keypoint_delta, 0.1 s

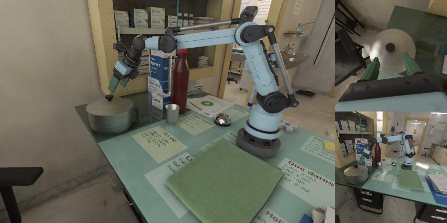R -206 222 679, -52 82 22, 39 0 92, 66. Camera 428, 1 45 90, 100 -3 0

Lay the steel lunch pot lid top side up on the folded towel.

R481515508495496501495496501
